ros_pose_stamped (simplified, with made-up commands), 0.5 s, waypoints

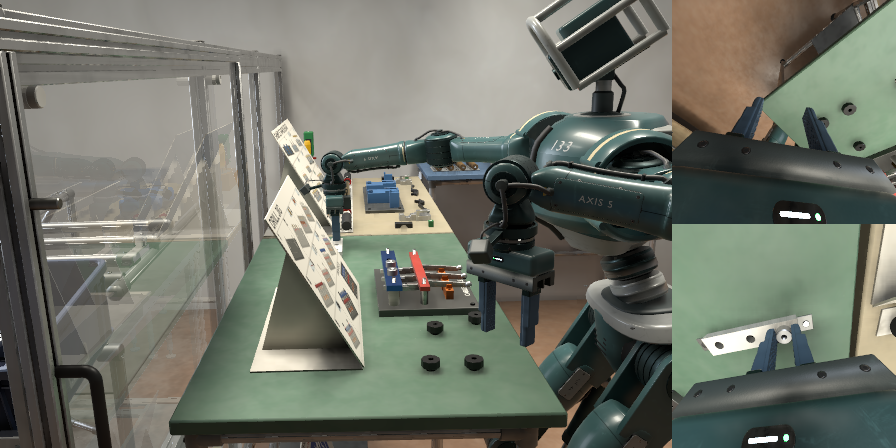R 554 -520 30, -1 0 -100, 0 -100 0, 21. L 297 402 133, 0 0 -100, 62 -79 0, 56. Base. Camera 505 1224 493, 3 -97 -24, -100 -2 -4
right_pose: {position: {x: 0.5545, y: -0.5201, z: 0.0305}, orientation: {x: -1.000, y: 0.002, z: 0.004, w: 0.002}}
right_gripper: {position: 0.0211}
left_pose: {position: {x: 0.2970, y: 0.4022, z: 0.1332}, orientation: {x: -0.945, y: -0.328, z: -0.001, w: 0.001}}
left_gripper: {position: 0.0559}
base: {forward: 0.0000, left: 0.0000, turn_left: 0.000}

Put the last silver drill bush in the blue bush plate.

right_pose: {position: {x: 0.5544, y: -0.5200, z: 0.0426}, orientation: {x: -1.000, y: 0.002, z: 0.004, w: 0.002}}
right_gripper: {position: 0.0000}
base: {forward: 0.0000, left: -0.0001, turn_left: 0.000}
